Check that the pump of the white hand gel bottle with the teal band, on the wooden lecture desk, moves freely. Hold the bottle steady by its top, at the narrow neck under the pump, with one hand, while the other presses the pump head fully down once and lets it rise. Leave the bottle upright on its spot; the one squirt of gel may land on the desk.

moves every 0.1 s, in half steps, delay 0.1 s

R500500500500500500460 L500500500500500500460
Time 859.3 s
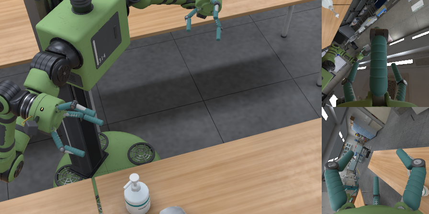C549 R456703405593517467463543417102e382761422 L527723516491518402598487489102e519765617

R499510504500498502460 L488510490501504494460
R496526513501494506460 L472524474504510485460
R493542519502490512460 L453540455508516474461
R491556524502486514460 L440552438511520466500
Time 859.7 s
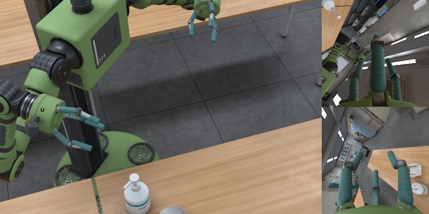C549 R456706406593519469464542417055e383762422 L525726514489519403597483486062e520765616

R490564528503484518460 L433560431512522462500
R491572532503482520460 L429564428512524460500
R491574534503480520500 L429564430512524458500
R491578534503480520500 L429566430514524457500
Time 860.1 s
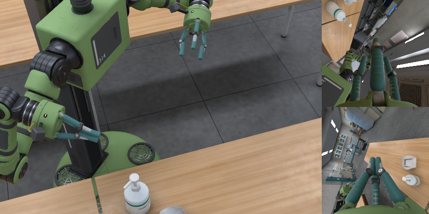C549 R454716411593528477467540414002e383767425 L514735502482529406589464472054e523767608

R491578534501480520500 L429566430514524457500
R493580533501480522500 L429568428514524459500
R495580533503480522500 L430568428514526459500
R495580533503480522500e488530528 L431570429512526460500
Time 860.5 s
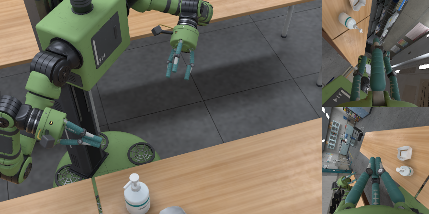C549 R453729416591539488473537411002e384774429 L502747490478541411573447457054e527768595

R497580533503482522500e471524533 L433570429512524458500
R499580531503482522500e469520533 L435572429512524458500
R500578530503482520500e473520532 L435570429514524457500
R502580530503480520500e467514533 L437572431514524459500
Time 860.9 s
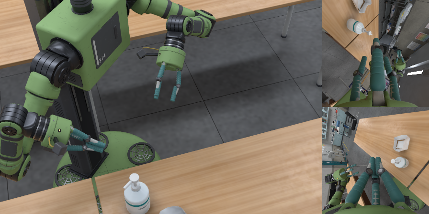C549 R452742421587550498478536409002e380779434 L491758479477552418551435444054e528769580

R506580529503480520500e464508530 L439574430514524459500
R508580527503480522500e469506525 L441576430512524460500
R510578525503480520500 L443578430512524458500
R513576522501482520500 L447580431512524458500
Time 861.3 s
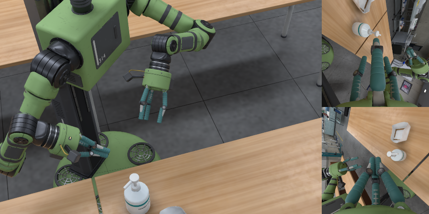C549 R453756426580560509484536408002e375781439 L481771467479563426527431433054e526768563

R515570518501484518500 L453582432512524460500
R517562516502486516500 L458582436512524462500
R516552514502488514500 L467576444511520466500
R516544512502488512500 L477566455510518470500
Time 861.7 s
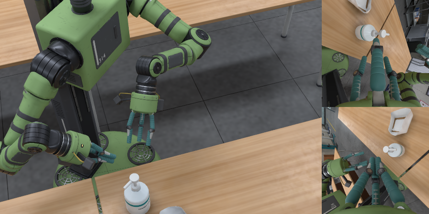C549 R456767429572567517489535407002e374782441 L473784456485573433501432427054e521766549

R513532506 L487548470507512479500
L495528482
R504506501500498502500
hold
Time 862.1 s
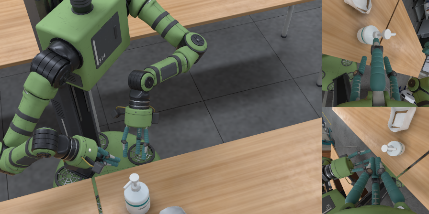C549 R458772430568570521492535407002e374782441 L471792451490576436488436424054e517765542

hold
L500500500500500500500
R502504500 L501502496
R510514500 L504514483
R521530503 L505530467
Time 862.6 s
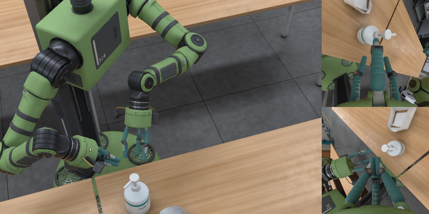C549 R458772430568570521492536407002e374781440 L471792451490576436488436424054e517765541

R531542503 L503544455
R535550503 L502550449
R537550503 L501548451
R535546503 L500546458
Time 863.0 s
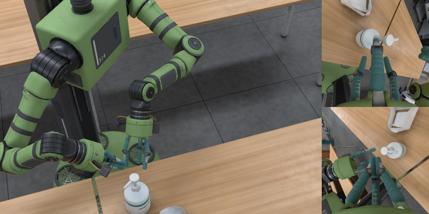C549 R462778431568570521492536407002e375783442 L471798444490577437488436424054e514766538

R531542503 L499540464
R529536502 L497536468
R525532502 L496530474
R518526501 L497524480
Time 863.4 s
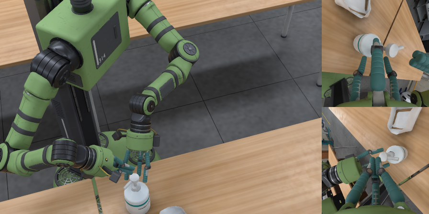C549 R467785431568570521492536407002e376785443 L471804438490577437488436424054e510768535

hold
R504508501
hold
hold
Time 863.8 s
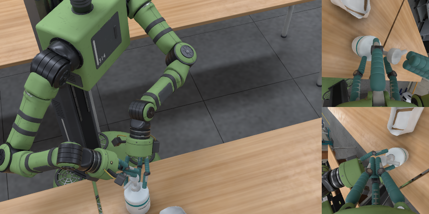C549 R470789431568570521492536407002e377786443 L471808435490577437488436424054e508769534

R500500500
L500500500500500500460
L500500500500500500460
L500500500500500500460
L500500498500500500466
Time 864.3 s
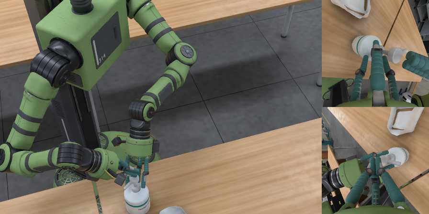C549 R470789431568570521492536407002e377786444 L471808435490577436488436424034e508769534

hold
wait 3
R499510496
R499520494
R499528494
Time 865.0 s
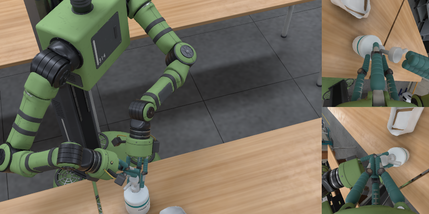C549 R470789431568570521492535407002e377786444 L471808435490577437488436424033e508769534

R499532496
R502532498
R500534498
R502540498
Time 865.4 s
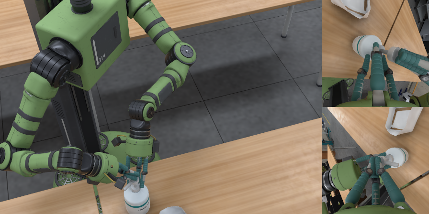C549 R470793431569570521492536407002e376787446 L471808435490577436488436424033e508769533

R502542498
R502540498
R502538498
R502534498
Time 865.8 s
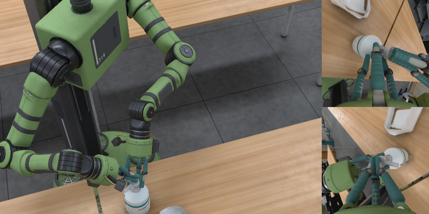C549 R470796431570569521493536407002e376789448 L471808435490577436488436424033e508769533

R502532498
hold
hold
R502518498
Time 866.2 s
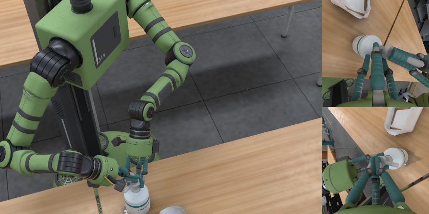C549 R470796431570568521493535407002e375789449 L471808435490577436488436424033e507769533

R502506498
R502486498
R500470498
R493454495
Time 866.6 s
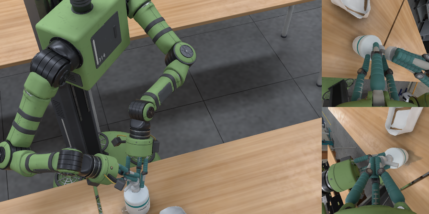C549 R470794431569569521492536407002e376788447 L471808435490577436488436424033e507769533

R485440492
R468420489
R452410487
R441408483
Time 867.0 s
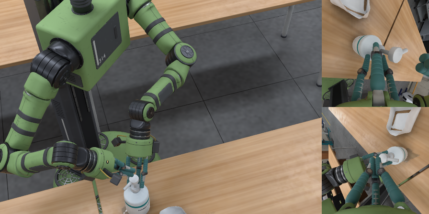C549 R467783429568570521492536407002e376784442 L471808435490577436488436424033e508769533

R434412480
R432418480
R437428481e475462483
R443438484e474460486
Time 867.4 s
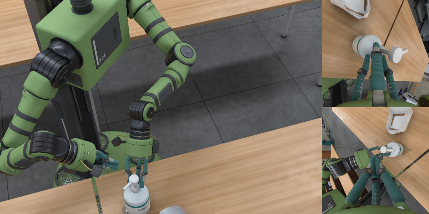C549 R457770426568570521491535407002e374779438 L471808435490577436488436424033e508769533

R454452487e470462490
R470468490e481474495
hold
hold
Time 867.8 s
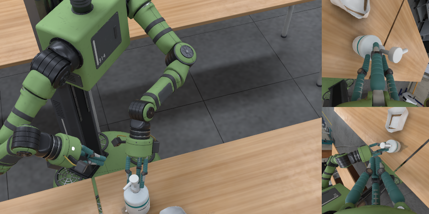C549 R449761424568570521492536407002e370774437 L471808435490577436488436424033e508769533

hold
hold
R500500500500500500540 L500500502500500500523
R500500500500500500540
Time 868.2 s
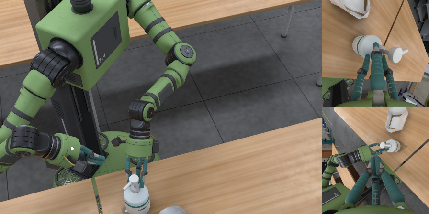C549 R449761424568570521492536407002e370773437 L471808435490577436488436424033e508769533

R500500500500500500540
R500500500500500500540
R500500500500500500540
R500500500500500500540
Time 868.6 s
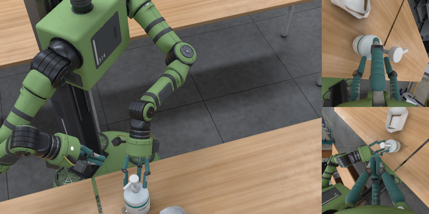C549 R449761424568570521492536407011e370773437 L471808435490577436488436424056e508769534

R500500500500500500533
hold
hold
L501488510
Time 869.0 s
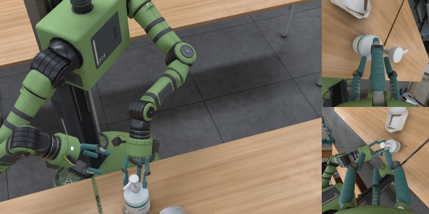C549 R449761424568570521492536407054e370773437 L471808435490577436488436424056e508769534

L503472522e514500514
L506452540
L508436551
L511422563
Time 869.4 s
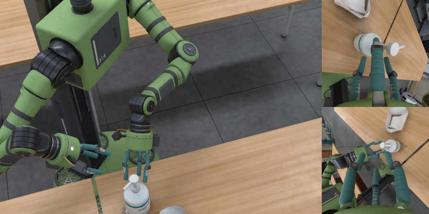C549 R449761424568570521492536407054e370773436 L471803439490576436488436425056e510769535

L512410569
L511406573
L511406571
L509416561
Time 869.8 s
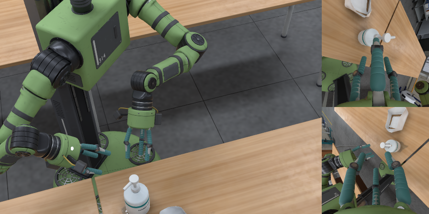C549 R449761424568570521492536407054e370773436 L473789450490576436488435425056e517764541

L508428551
L505452536
hold
hold
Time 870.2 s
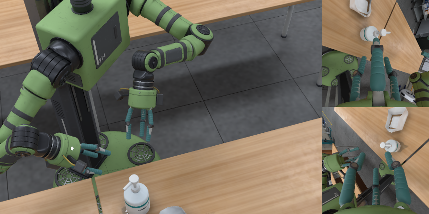C549 R449761424568570521492536407054e370773436 L474778458490576436488435425056e522758545

hold
hold
hold
hold
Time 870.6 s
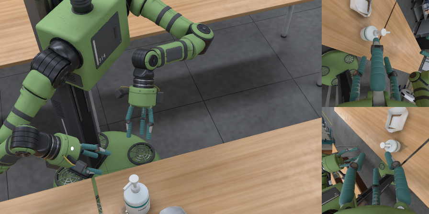C549 R449761424568570521492536407054e370773436 L475777459490577436488436424056e523757545

hold
hold
hold
hold
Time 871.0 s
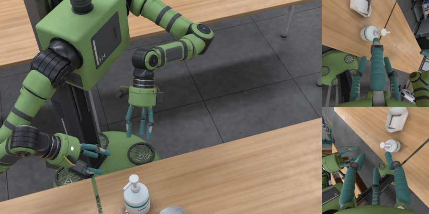C549 R449761424568570521492536407054e370773436 L475777459490577436488436424056e523757545

hold
hold
hold
hold
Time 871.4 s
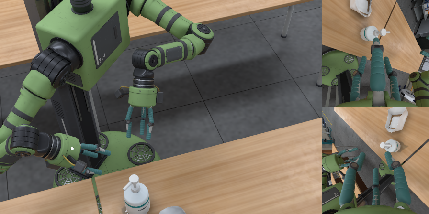C549 R449761424568570521492536407054e370773436 L475777459490577436488436424056e523757545

hold
hold
hold
hold
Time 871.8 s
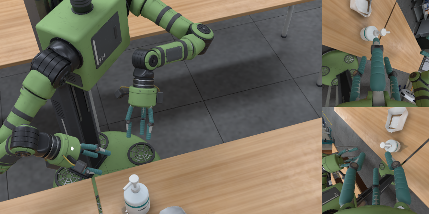C549 R449761424568570521492536407054e370773436 L475777459490577436488436424056e523757545

done
